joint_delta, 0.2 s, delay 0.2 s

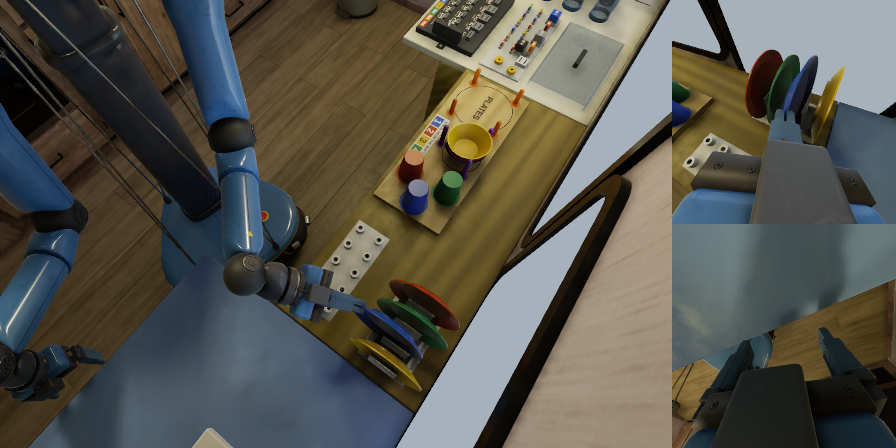R joints 34 7 107 0 -113 -34, 399 -432 806, 0 0 -100, 0 -100 0, 94. L joints -28 27 75 -58 -77 56, 687 100 914, 68 57 -46, 55 -81 -20, 2. Torso joints 630. Base. Camera 800 -15 1671, -33 23 -91, 64 77 -3

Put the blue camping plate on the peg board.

L447447695493381406498 B500500500
